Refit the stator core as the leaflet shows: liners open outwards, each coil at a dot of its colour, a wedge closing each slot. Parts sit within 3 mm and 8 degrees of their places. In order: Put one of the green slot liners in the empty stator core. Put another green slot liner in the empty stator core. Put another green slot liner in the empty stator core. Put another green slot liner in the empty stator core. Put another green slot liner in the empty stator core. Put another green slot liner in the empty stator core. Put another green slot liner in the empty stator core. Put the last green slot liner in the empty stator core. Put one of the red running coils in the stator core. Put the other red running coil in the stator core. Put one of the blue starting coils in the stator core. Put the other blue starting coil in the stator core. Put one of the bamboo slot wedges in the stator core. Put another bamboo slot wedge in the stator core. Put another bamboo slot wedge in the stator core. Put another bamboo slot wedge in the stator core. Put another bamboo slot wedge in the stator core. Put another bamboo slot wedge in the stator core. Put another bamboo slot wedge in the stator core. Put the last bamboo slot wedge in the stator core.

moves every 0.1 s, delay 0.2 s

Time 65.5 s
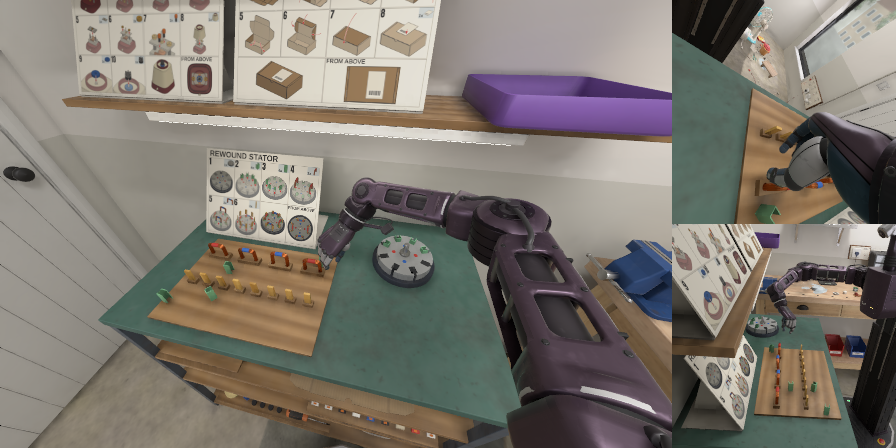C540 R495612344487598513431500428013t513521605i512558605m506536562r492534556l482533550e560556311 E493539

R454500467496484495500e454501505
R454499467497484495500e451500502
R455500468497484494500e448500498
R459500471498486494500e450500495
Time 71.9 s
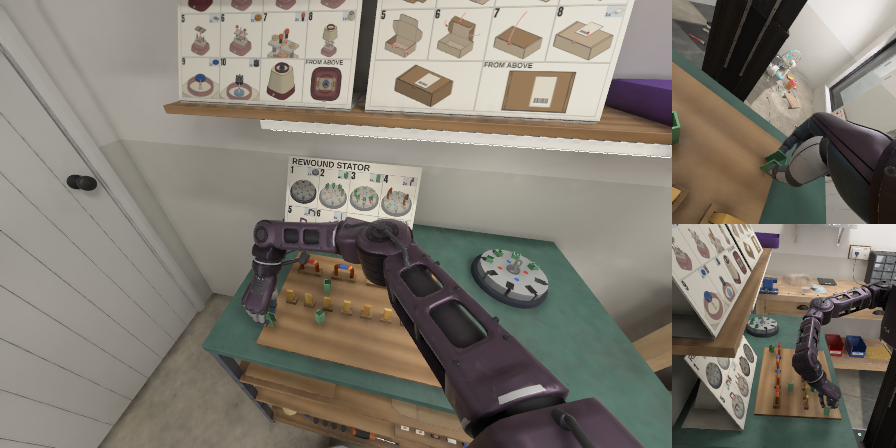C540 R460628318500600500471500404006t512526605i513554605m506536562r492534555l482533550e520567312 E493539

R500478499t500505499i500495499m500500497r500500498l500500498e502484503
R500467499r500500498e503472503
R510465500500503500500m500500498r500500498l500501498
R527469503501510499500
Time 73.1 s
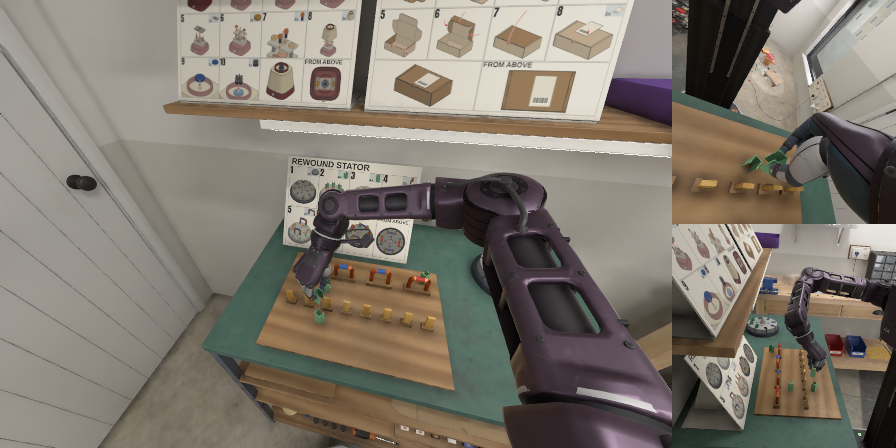C540 R492610323503600505436506423005t512527604i513553605m506537556r492535550l482534545e559547311 E493539

R554498507502519497500e545495474
R554498507501519497500
R554498508501520497500
R554498508501520497500
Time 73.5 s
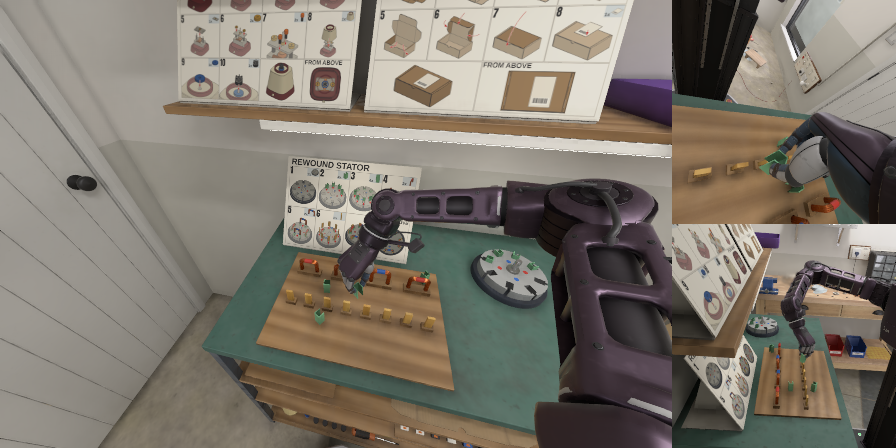C540 R515609326508600506417510444005t512527604i513553605m506537556r492535550l482534545e580544302 E493539

R554498507501519497500e531501470
R554498508501519496500e527499470
R553497508501520496500
R554498508500520496500
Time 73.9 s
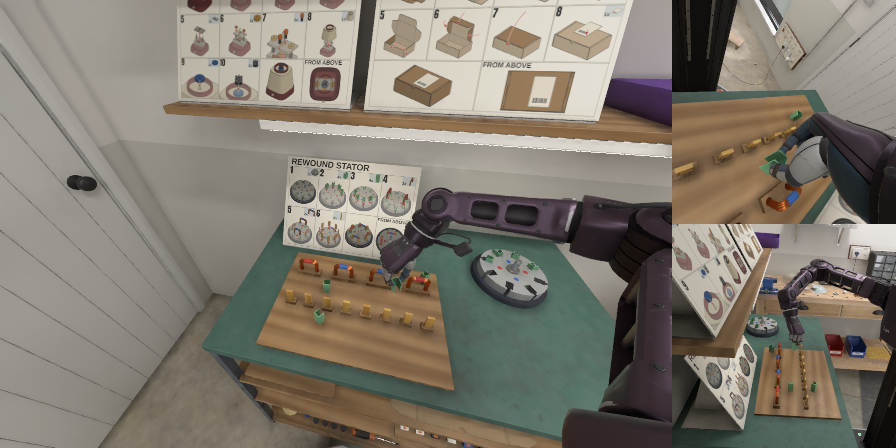C540 R538609329513599504406513470005t512527604i513553605m506537556r492535550l482534545e595545289 E493539

R554498508500519496500
R554498508500519496500
R554498508500520497500e512503480
R554498509500520497500
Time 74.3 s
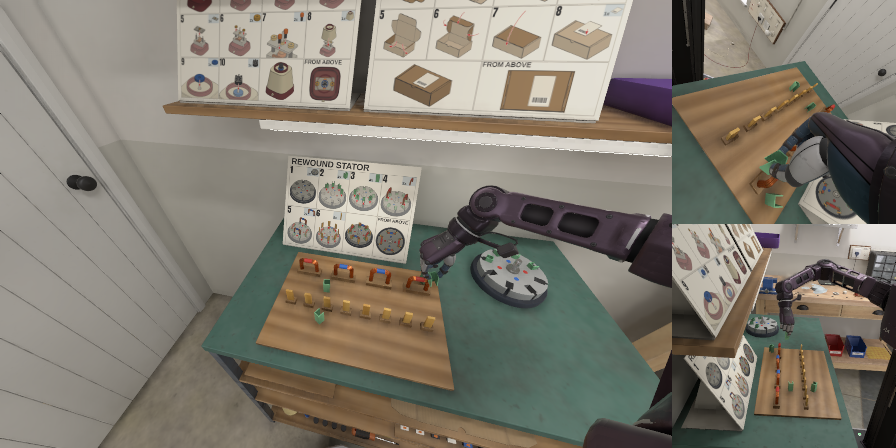C540 R561608333518598500402518497005t512527604i513553605m506537556r492535550l482534545e603547278 E493539

R554497509500519496500
R555498509499519496500
R554498509499519496500
R554499509499520496500
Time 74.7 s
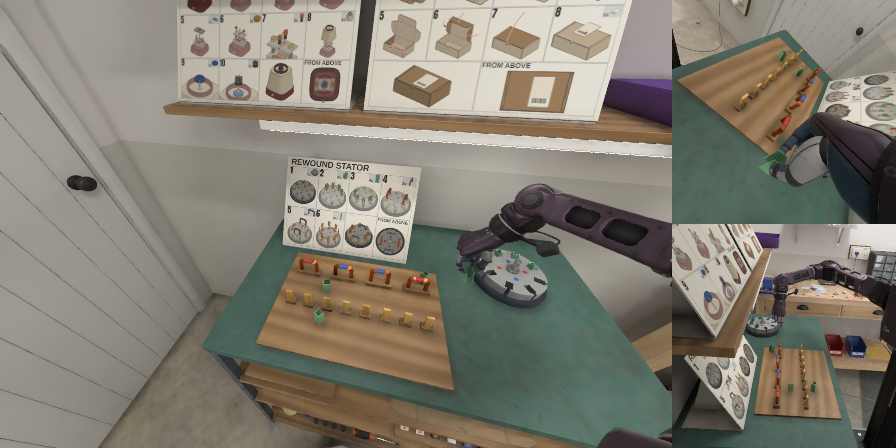C540 R583607336521598495405521524005t512527604i513553605m506537556r492535550l482534545e607549272 E493539

R551504508499519497500
R545513507499516497500e494502513
R532519506499511497500
R515521504500506498500
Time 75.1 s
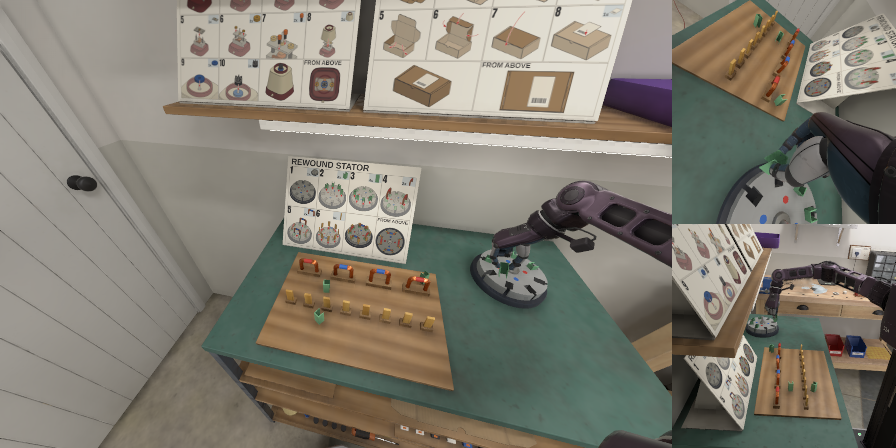C540 R606608339522597487416525549005t512527604i513553605m506537556r492535550l482534545e607550272 E493539

R503517501
R498508500
R498502499
hold
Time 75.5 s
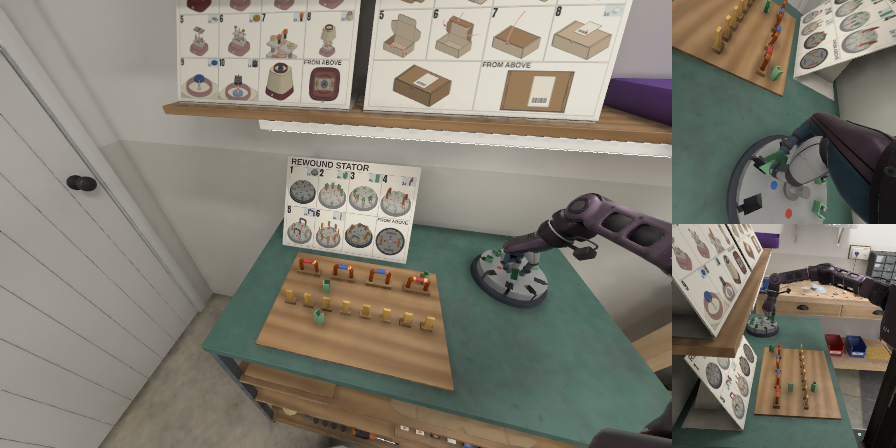C540 R615616341522596483423527557005t512527604i513553605m506537556r492535550l482534545e605552275 E493539

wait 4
R498499500
hold
hold
hold
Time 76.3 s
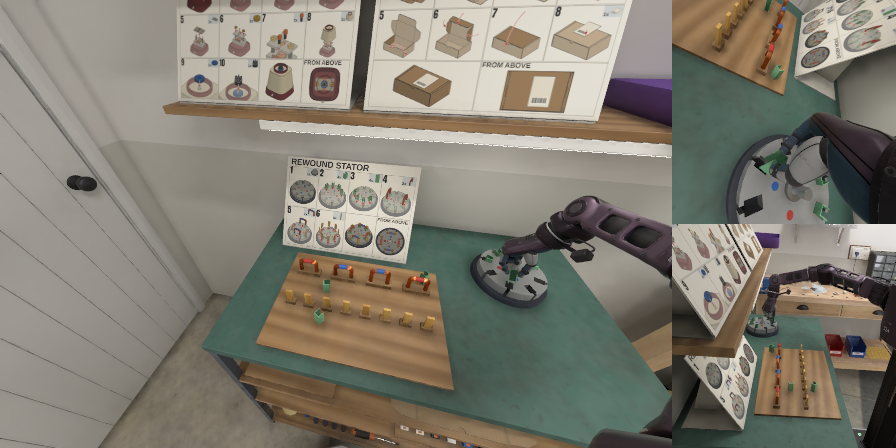C540 R614616341522596484423527557005t512527604i513553605m506537556r492535550l482534545e605552276 E493539

R499502498499499500500
R500506497
R499507498
R498506499
R496503501
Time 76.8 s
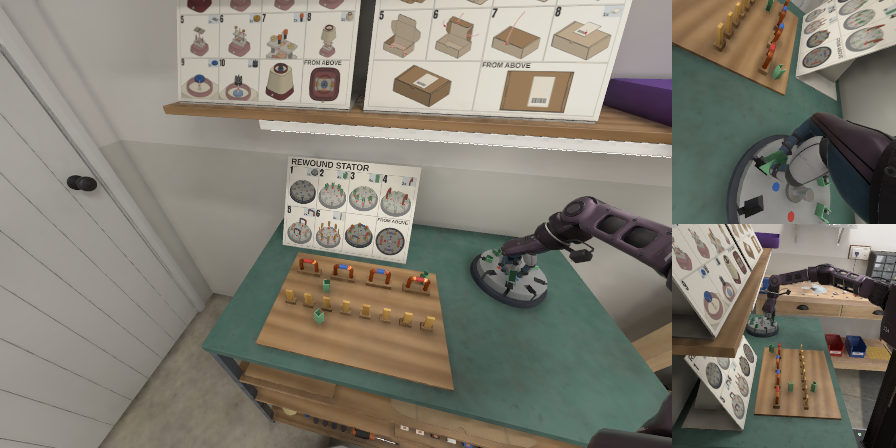C540 R615618341522596483422528556005t512527604i513553605m506537556r492535550l482534545e605553276 E493539

R496500502
R498499500503500503500
R501499498505500507500
R503501496507500509500
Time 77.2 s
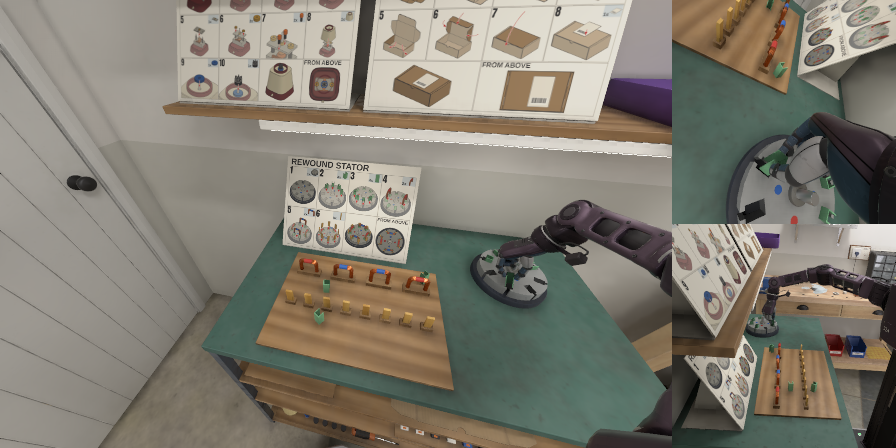C540 R614619341522596483422528556005t512527604i513553605m506537556r492535550l482534545e605553277 E493539

R503503496507500509500
R503505496506500508500
R503506497506500508500
R503507497505499507500
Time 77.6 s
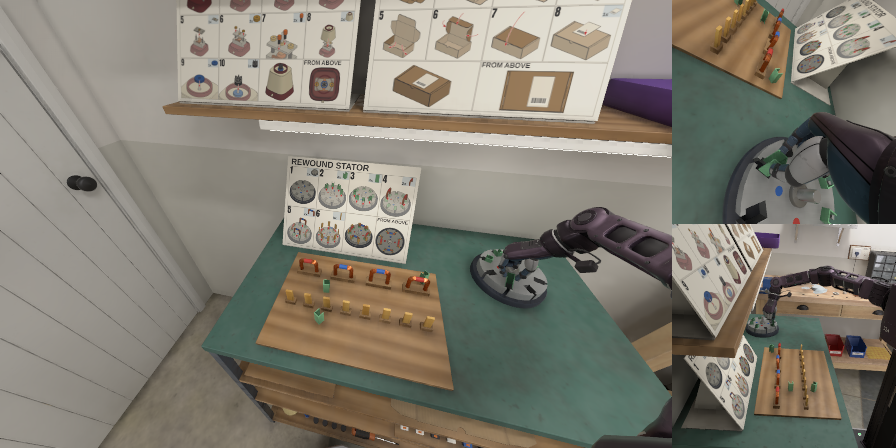C540 R615620341511599491420514558005t512527604i513553605m506537556r492535550l482534545e606556274 E493539

R503508498505500506500
R502508499
R500506500
R499504499
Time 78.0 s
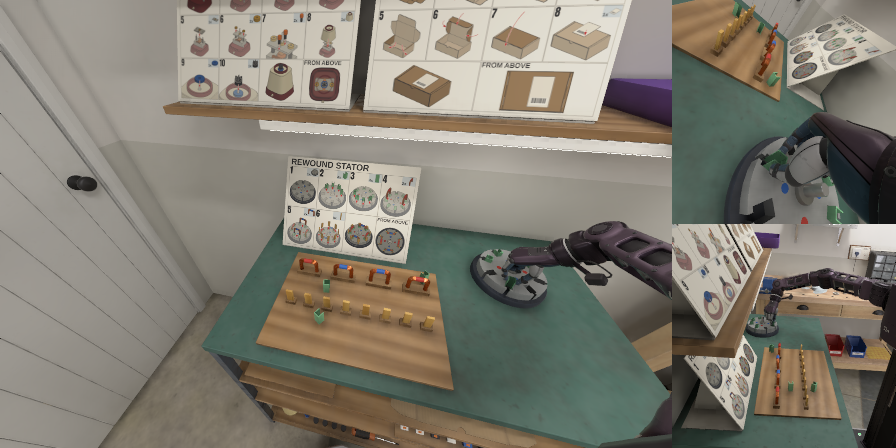C540 R616623340501600499419502558005t512527604i513553605m506537556r492535550l482534545e606559274 E493539

hold
hold
Rt500505499i500497499
Rt500502500i500499500
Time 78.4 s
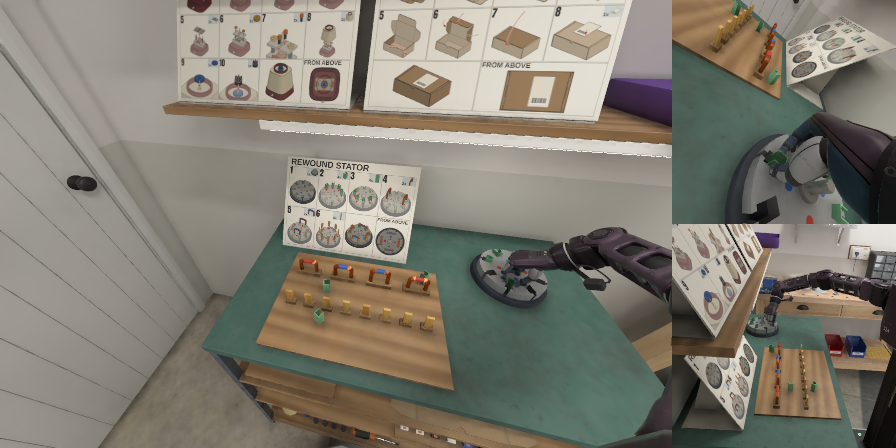C540 R617625340500600500419501559006t512527604i513553605m506537556r492535550l482534545e606560274 E493539

Rt500499500i500501500
Rt500497500i500503500
Rt500496500i500504500
Ri500503500
Rt500497500i500501500m500499502r500500502l500500501
Rm500499504r500500503l500499502
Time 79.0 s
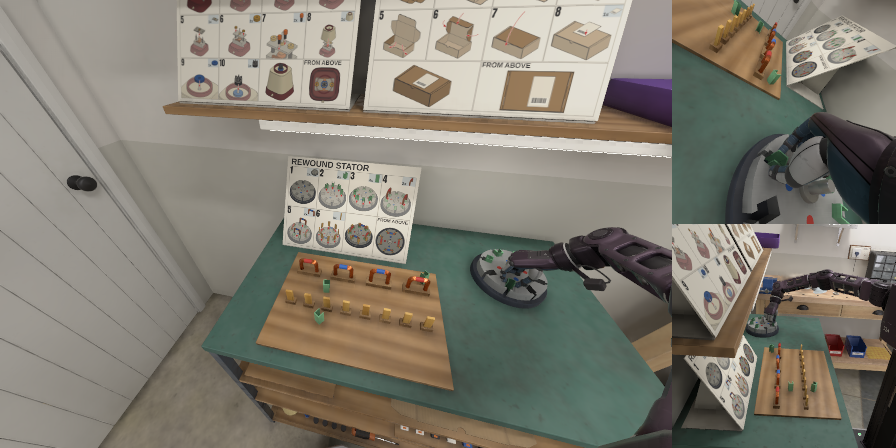C540 R617625340501600499419501559010t512524605i513556605m506537556r492535550l482534545e606560274 E493539

R498498499m500500505l501499502
R498491500m500500502l501499502
R498483499m499500502r500500502
R491473498i500501500m499500502l500500502
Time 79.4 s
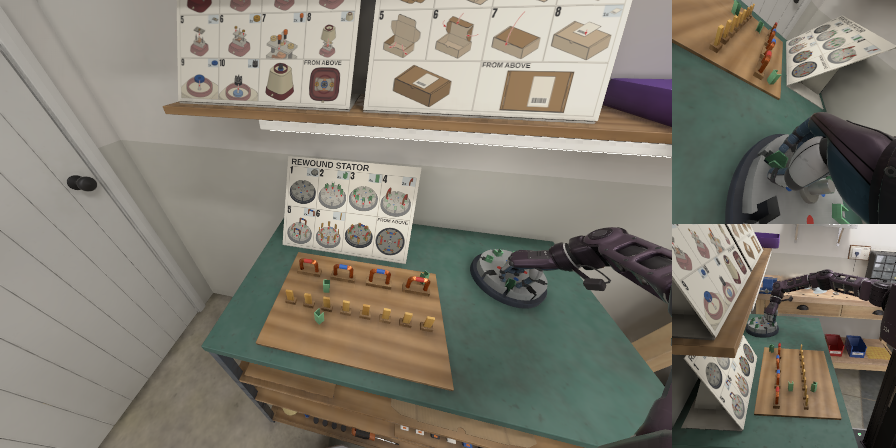C540 R616625340501600499419501559013t512522605i513557605m506536559r492535552l482533547e606560274 E493539

R482468496
R465474494500501500500r499499501
R450485492500502501500
R442494490500502501500r500499501
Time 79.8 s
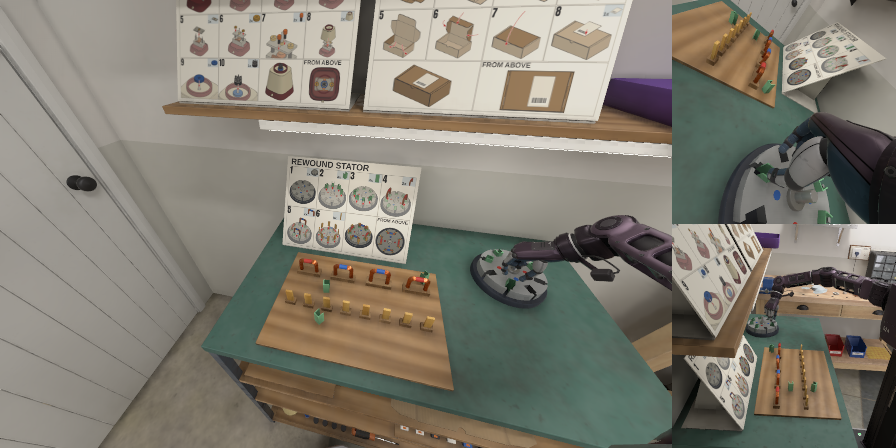C540 R613616339501600499419501559013t512521605i513558605m505536562r492535554l482532549e609556269 E493539

R441498490500502501500
R441500490500502500500
R441501490500503500500
R440501490
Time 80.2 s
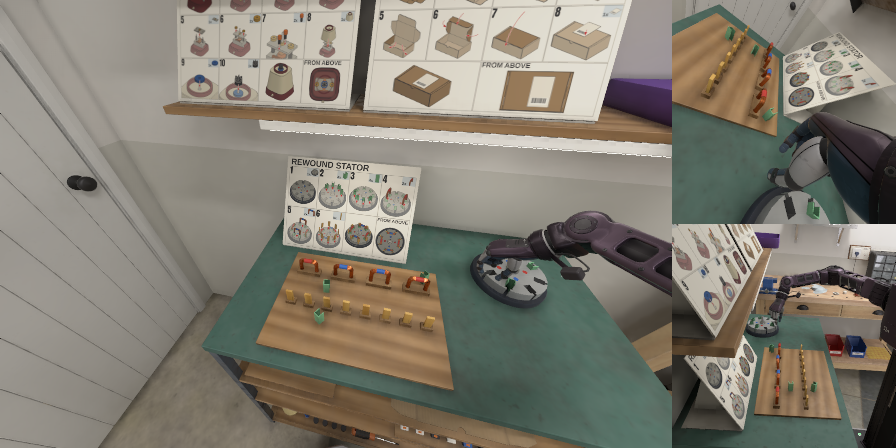C540 R592612336501600500421501561013t512521605i513558605m505537562r492534555l482533550e612556259 E493539

R440500490500502501500
R441500491500502501500
R441500491500503501500
R441500490500503501500
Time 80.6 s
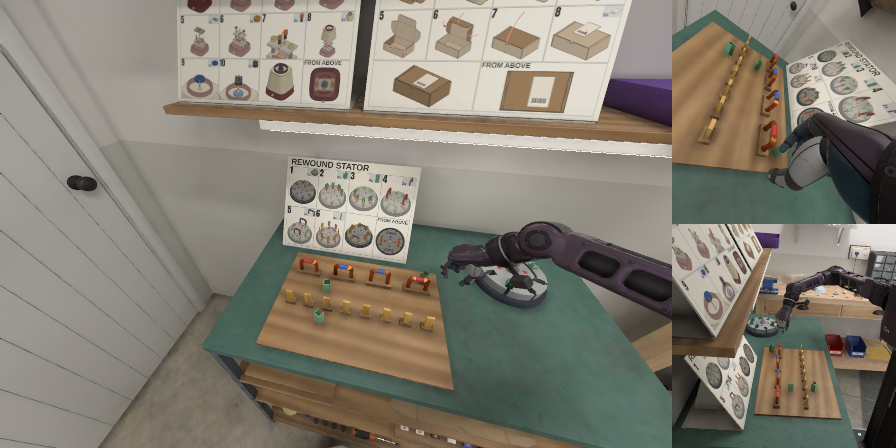C540 R568612333501600500423501563013t512521605i513558605m505537562r492533555l482533550e612556260 E493539

R441500490e488492527
R441500490500502501500
R442500491500503501500
R442501490500503500500
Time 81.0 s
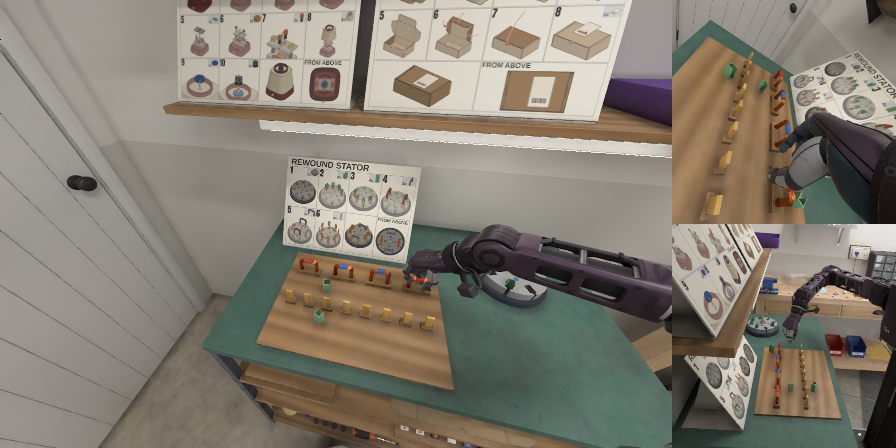C540 R544612329501600500425501566013t512521605i513558605m505537562r492533555l482533550e609554269 E493539

R441500490500503500500
R441501490
R441501491500503501500
R441501491e455504540
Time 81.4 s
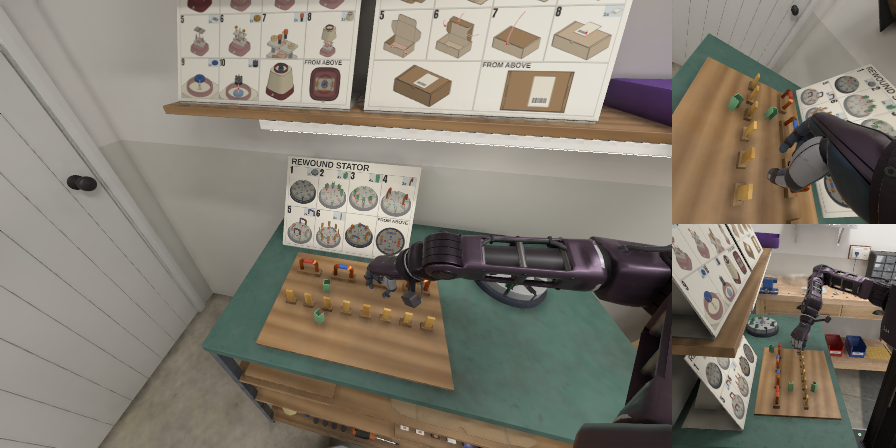C540 R521613325501600500427501569013t512521605i513558605m505537562r492533555l482533550e599553286 E493539

R444502491500503501500e451503536
R454505492
R466508493
R482506496501501500500
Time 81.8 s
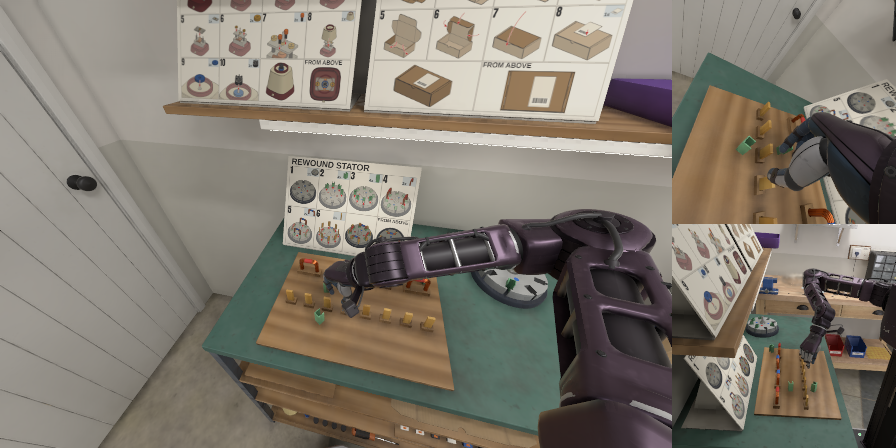C540 R498613322500600499430501571013t512521605i513558605m505537562r492533555l482533550e580554302 E493539

hold
hold
hold
hold
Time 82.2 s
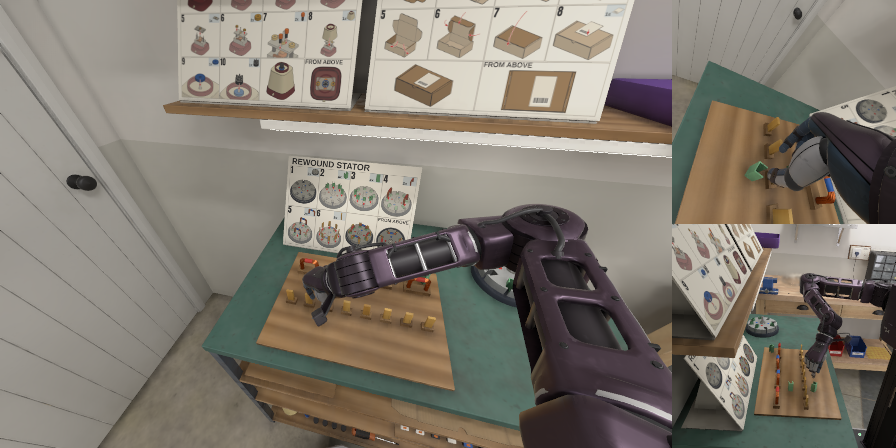C540 R489616320500600500431500572013t512521605i513558605m505537562r492533555l482533550e572556307 E493539

R499510499
R500520499
R500524499500501500500
R500523499
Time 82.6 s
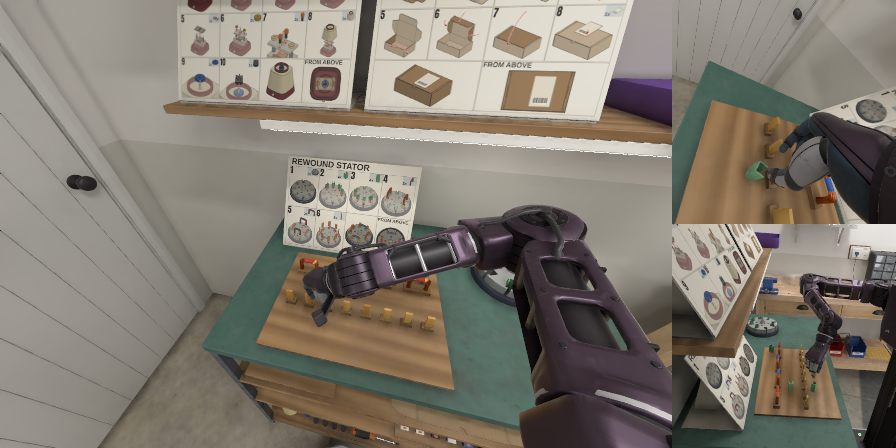C540 R489617320500600500431500572013t512521605i513558605m505537562r492533555l482533550e571557307 E493539

R499519499
R499513499
R499507499
R500502499
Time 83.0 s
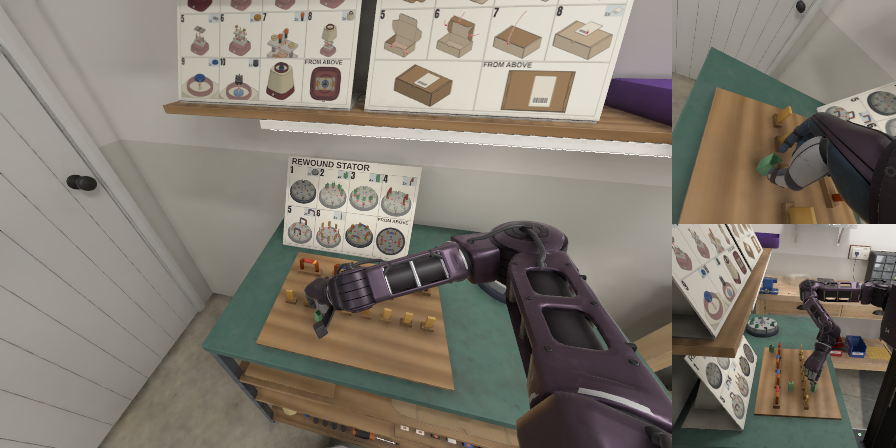C540 R489626320500600500431500573013t512521605i513558605m505537562r492533555l482533550e571564307 E493539

hold
hold
hold
Rt501506500i500496500
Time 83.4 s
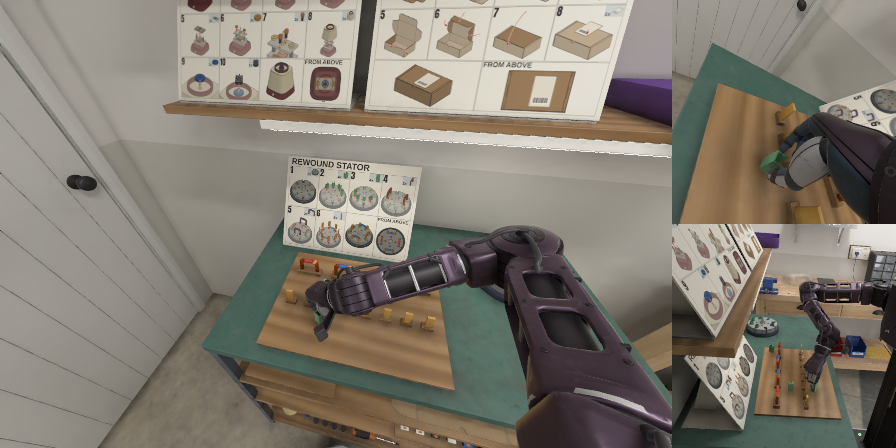C540 R489628320500600500431500573013t512521605i513558605m505537562r492533555l482533550e571566307 E493539

hold
Ri500496500
Rt500502500i500496500
Rt500504499i500496499r500500499
Rt500506498i500495498m500500498r500500498l500500498
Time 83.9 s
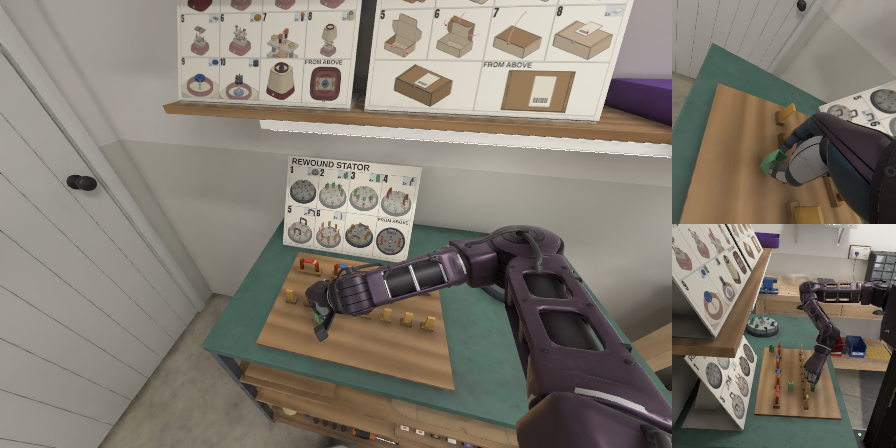C540 R489628320500600500431500573006t513527605i513555605m505537562r492533555l482533550e571566307 E493539

R499495499t501508498i501495499m500500497r500500497
R499488499e500489501
R499477499i501494499m500500497r500500498l501500498e502482501
R499467499t500505498r500500498e501474501
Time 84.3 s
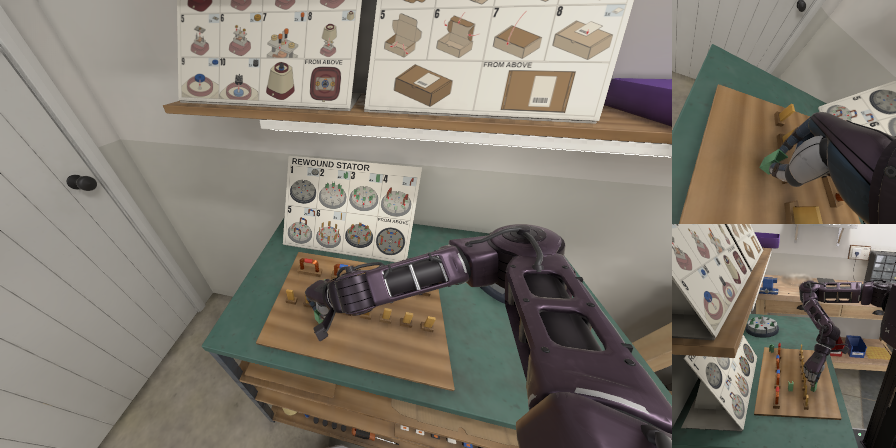C540 R489627320500600500431500573005t513528604i513554605m505537560r492533553l482533548e571565307 E493539

R510464501499503499500t500505499m500500497l500501498e512474496
R529469504499508499500
R545479507498512498500
R554490508498514498500r500501499l500501499
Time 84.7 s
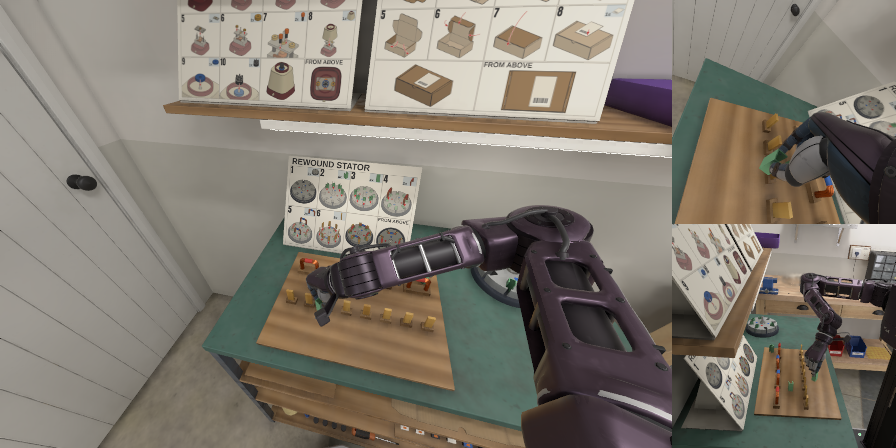C540 R492615320500600499434501575005t513528604i513553605m505537556r492533551l482533546e573557307 E493539

R556495509497515498500e541494468
R557498510497516498500i500495498e539496465
R556498509497516498500t500505499i500496499l500500501e535498464
R557498509497516498500m500500501e533501462
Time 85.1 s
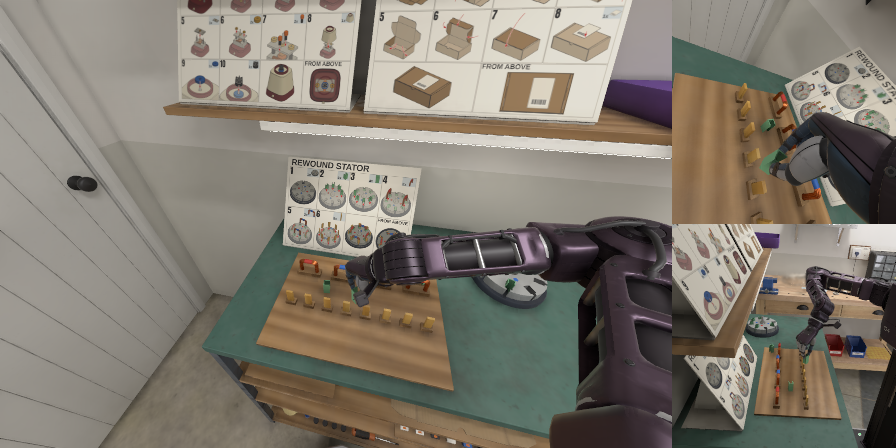C540 R514610324502600496450504586005t513528605i513553605m505537556r492534550l482534545e589553296 E493539

R557498509497515498500t501506498i501495499e529501462
R558498510497515498500e525503463
R557498510497516498500t501504499i501495499e520503466
R557498510497516499500i500494499
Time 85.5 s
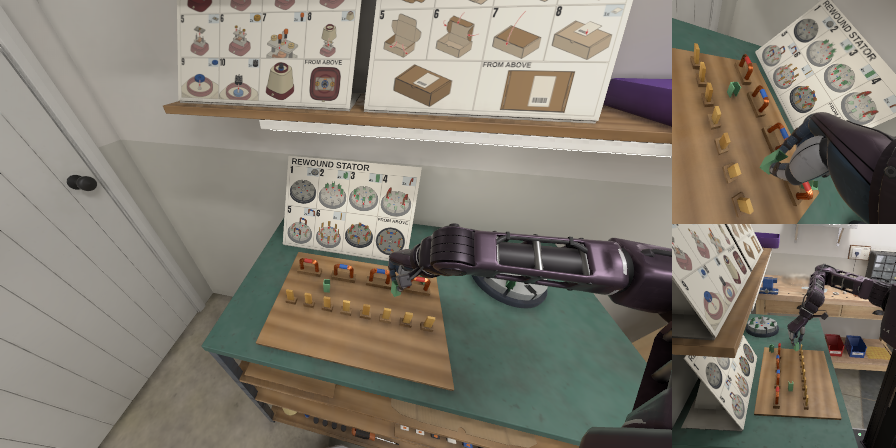C540 R538609328502600491470509595004t513528605i513554605m505537556r492534550l482534546e603552280 E493539

R557498510497516499500t500505498i500493498
R557498509497515499500t500507498i501493498m500500499
R557498509497515499500t500506499i501495499
R558498510497516499500i501494499
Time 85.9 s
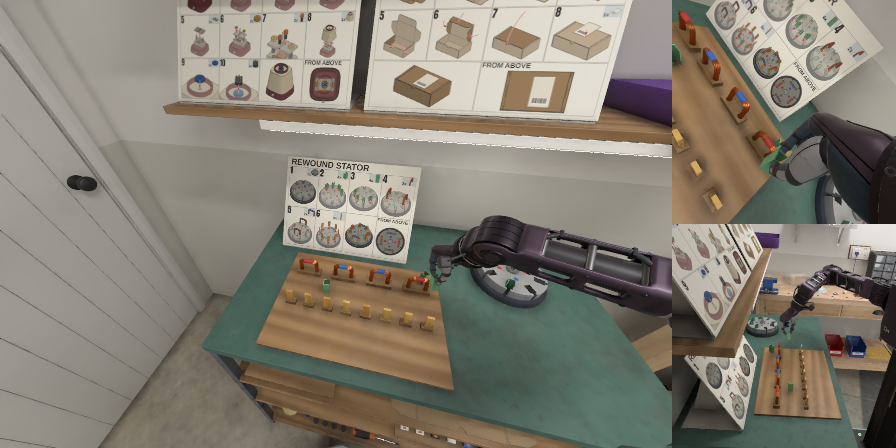C540 R562609332500599486492514599005t513528604i513553605m505537557r492534550l482534546e610554267 E493539

R558498510497516499500t501507498i501494498
R557498510497516500500t501505498m500500501
R557498510497515500500t500504499i500496499
R558497510497515500500m500500502r500500501
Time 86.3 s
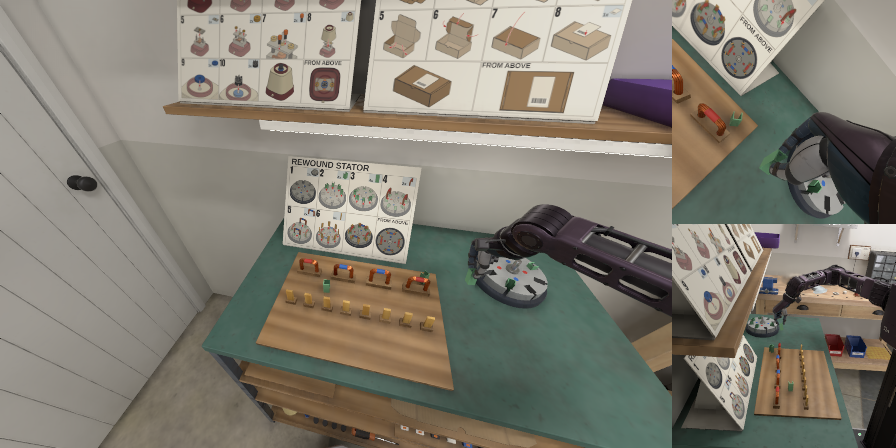C540 R586608336497598482514518597004t513528605i513553605m505537556r492534550l482534546e612556260 E493539

R557497510497515500500t500507498i500494498m500500501
R557498510498516500500i501493498
R557498510498516500500t501505499i501495499
R557498510498516500500t501506499i501494499
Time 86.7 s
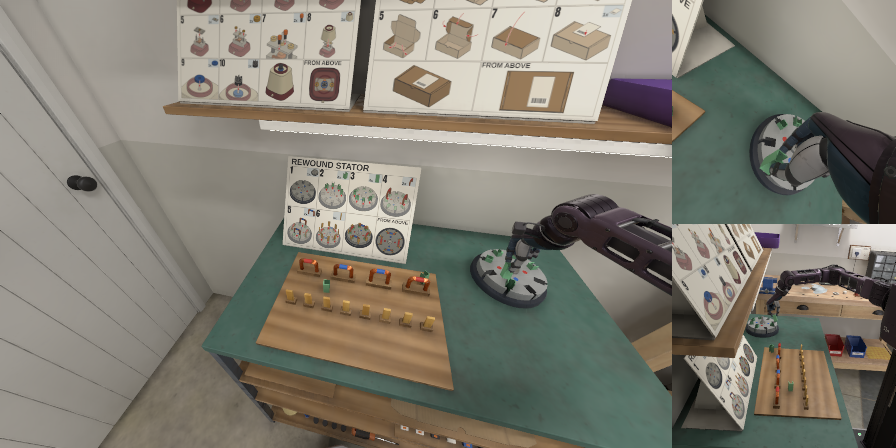C540 R610607340491597479534523591004t512528605i513554605m505536557r492534551l482534546e612556260 E493539

R554503510497515500500t501506498i501493498m500500499r500501499
R548512509498513500500
R534519506499509499500t500504499i500495499
R516523503t500506499m500500501r500500501
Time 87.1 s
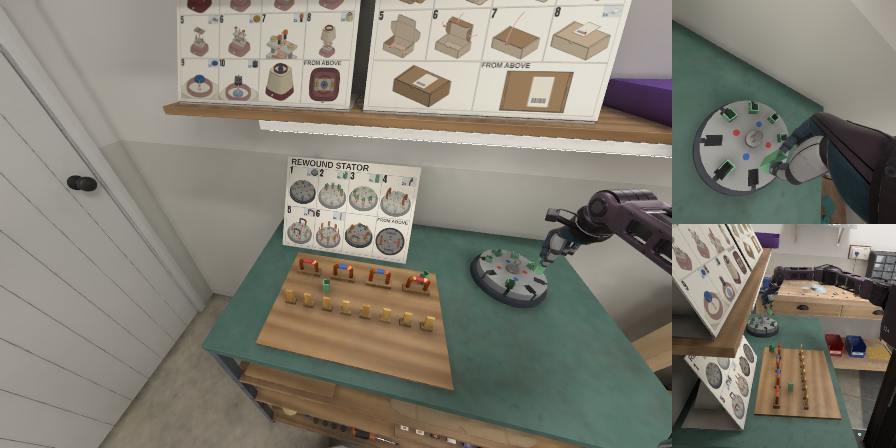C540 R633608344484596477553528580004t513528605i513553605m505536557r492535550l482534546e609555268 E493539

R503518501t501507498i501494498
R499509500500500499500t501506498i501494498m500501500r499500500e498498504
Rt501504499i501495499
Rt500505499i501494499
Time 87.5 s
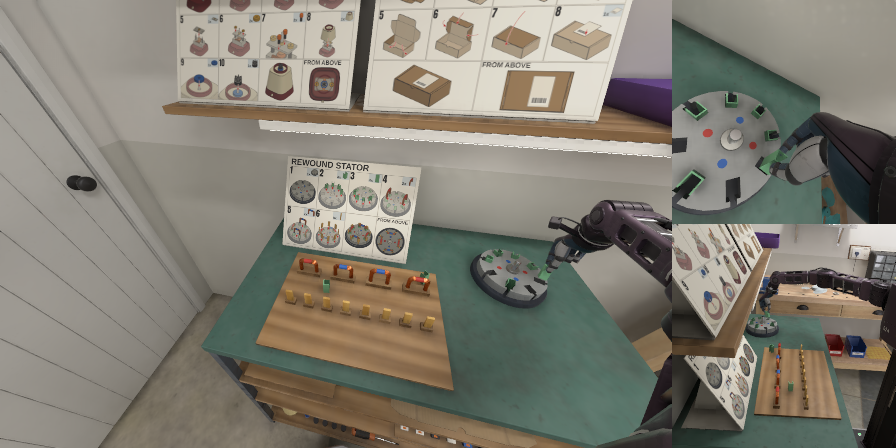C540 R640616345483596478557528577004t513528605i513554605m505536557r492535551l482534546e605558275 E493539

Rt500506498i501493498
hold
Rt500505499i500495499
Rt501506499
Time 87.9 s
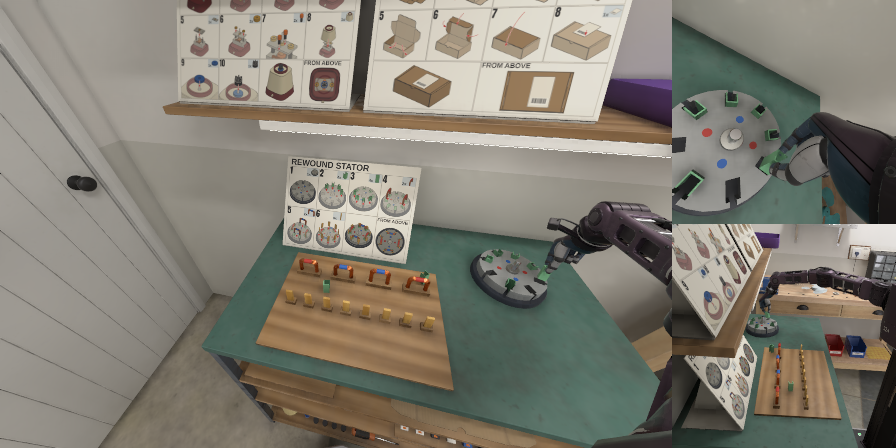C540 R640616345483596478557528577005t513528605i513553605m505537556r491535550l482534546e605557276 E493539

R498499499t501507498i501494498
Rt501506498i501494498
R498503498501502499500t500504499i501495499
R498506497502503499500t500505499i501494499m500500501
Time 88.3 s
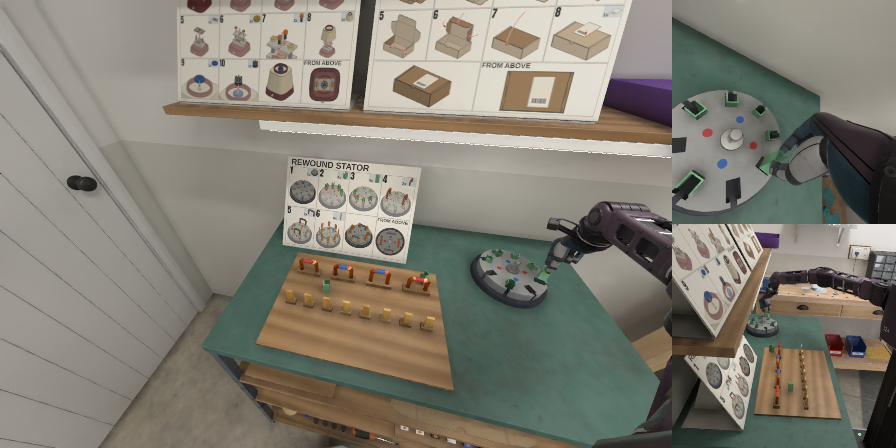C540 R640616345483596478557528577005t513528605i513553605m505537556r491535550l482534546e605557276 E493539

R499507497502502499500t500506498i501493498
R499505498
R500502501t500505499i500495499
R501501503t501506499
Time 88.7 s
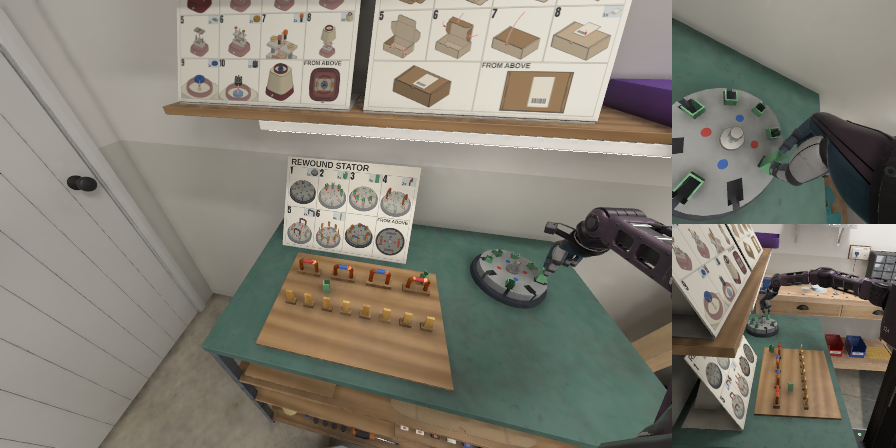C540 R640619344484597480560525576005t512528605i513553605m505537557r491535550l482534546e606558274 E493539

R500500501503500497500t501507498i501494498m500500499
R498500497507500494500t501506498i501494498
R496500494509500493500t501505499i501495499
R495502494509500494500t501506499m500500501
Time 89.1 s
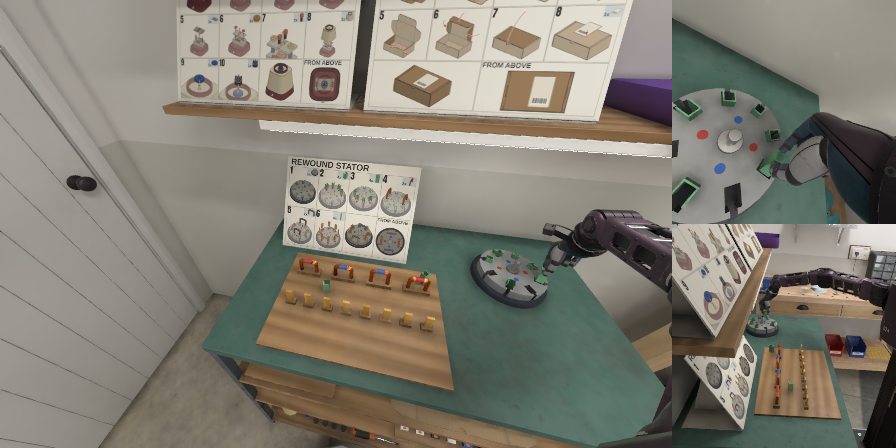C540 R640620345487598482560522577005t512528605i513553605m505537557r491535550l482534546e606558274 E493539

R495505495509500494500t501507498i501494498
R495506496508500494500t501506498m500499500
R495507496507500495500t500505499i500495499
R495508497506500496500i500495499
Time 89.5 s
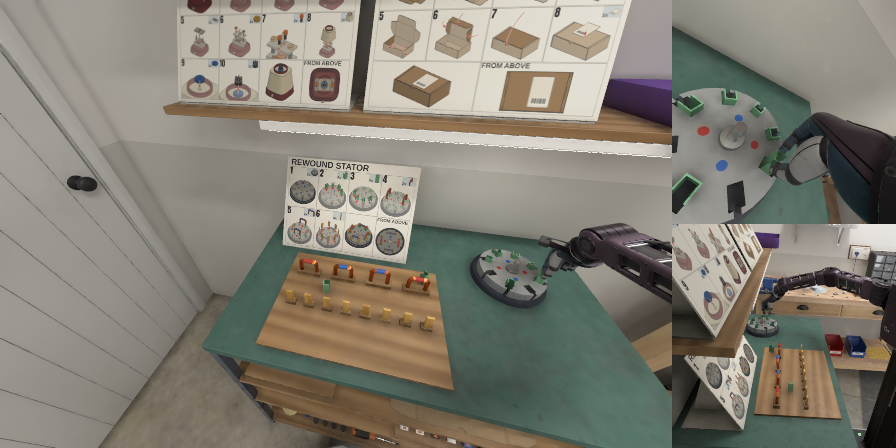C540 R639621344496600495562506579005t513528605i513553605m505537557r491535550l482534546e611558265 E493539

R496508498t501507498i501494498
R496507499502500499500t501506498i501494498m500501500
Rt501505499i501495499
Ri501494499m500500501
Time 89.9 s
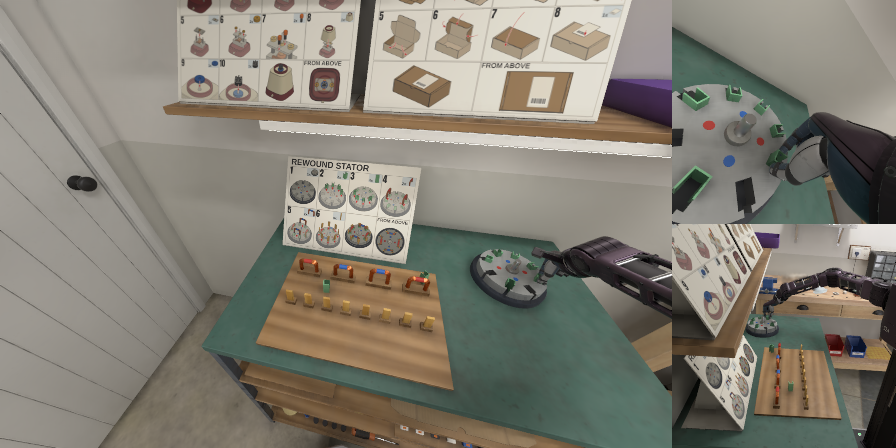C540 R638624343501600502562498579004t513528605i513553605m505536556r491535550l482534546e612559260 E493539

Rt501506498i501493498
Rm500500499
R499500500t500505499i500495499m500500499
Ri500494499
Rt501507498
Rt501503499i501497499
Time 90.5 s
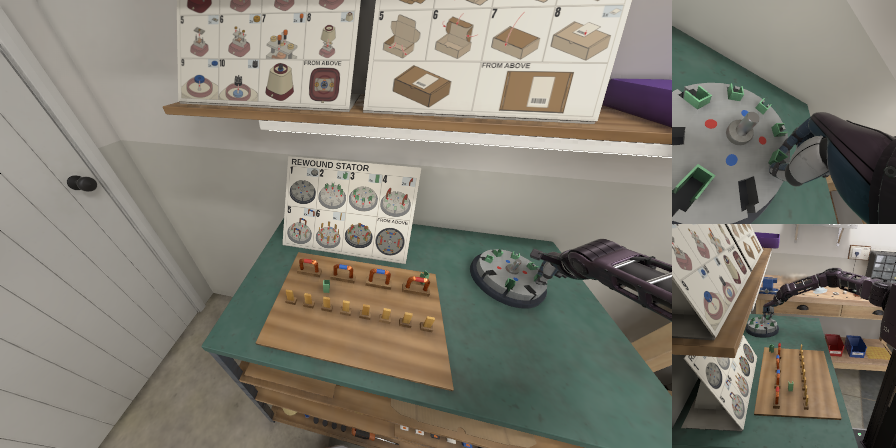C540 R638625343501600502562498579005t513528605i513553605m506537556r491535550l482534546e612559260 E493539

Rt500500499i500500499
Rt500498500i500502500
Rt500496500i500504500
Rt500496500i500504500
Rt500495500i500502500m500500501r500500501l500500501
Rt500497500m500500504r500500502
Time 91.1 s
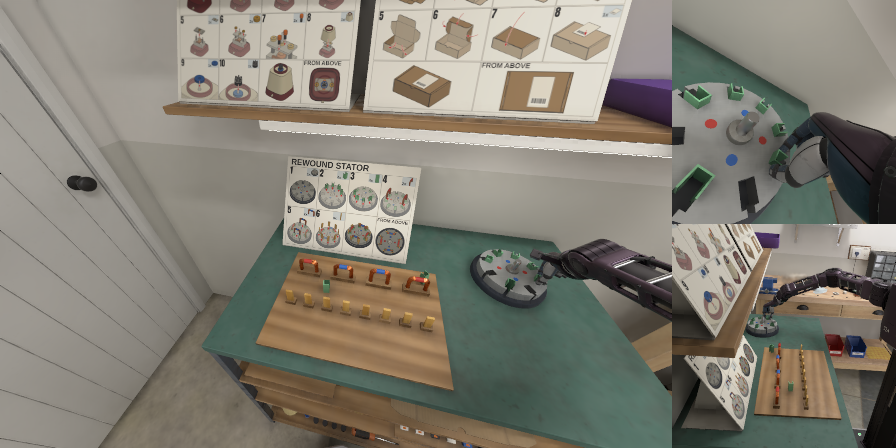C540 R638625343501600502562498579008t512526605i513556605m506537556r491535550l482534546e612559260 E493539

Rm500500505l500500501
R499495499r500500502l500500501
R499489499l500500501
R496479500m500500502r500500502l500500501
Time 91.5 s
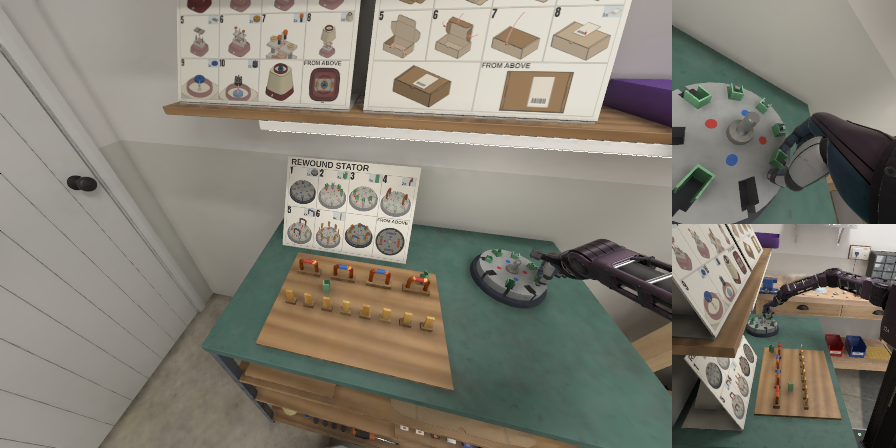C540 R638625343501600502562498579013t512521605i513558605m506536559r491535552l481534547e612559260 E493539

R490471500500501500500l500500501
R477471501499503500500
R461480503499505500500r500499501l501500501
R449490505499506500500
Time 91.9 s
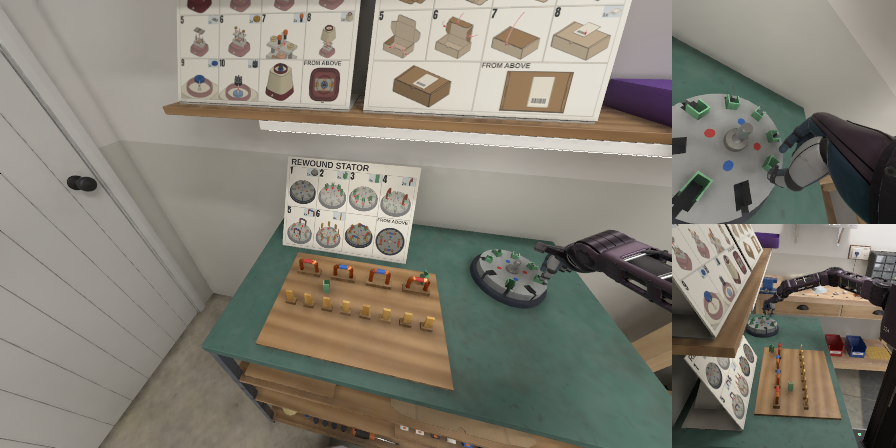C540 R636618343501600503562498578013t512521605i513558605m506536562r491535554l481534548e613558258 E493539

R444497506500507500500
R444500505499507500500l500499501
R444501504499507500500
R444500505499507501500
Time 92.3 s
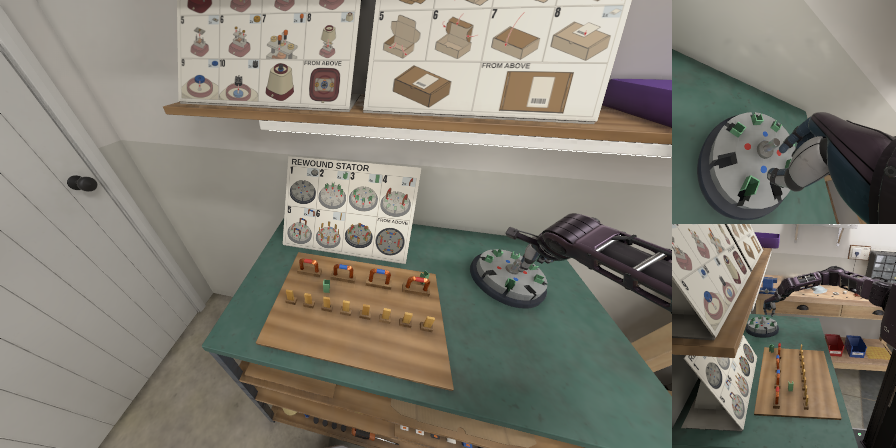C540 R618612345501600502568498573013t512521605i513558605m506536562r491534555l482534549e612557260 E493539

R443500505499507501500
R443501505499507500500l501500500
R443502505499507500500
R444501505500507501500e469463543
